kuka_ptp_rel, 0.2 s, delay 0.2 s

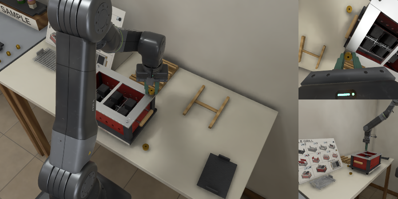R joints -11 33 95 0 52 -21, 511 25 156, 0 0 -100, -54 84 0, 25. Torso joints 533. Base. Camera -95 -343 984, 53 33 -78, 55 -84 2

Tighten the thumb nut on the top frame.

PTP_REL {A1 0.13, A2 -0.01, A3 -0.03, A4 0.25, A5 -0.04, A6 22.54}
GRIP(0.1)
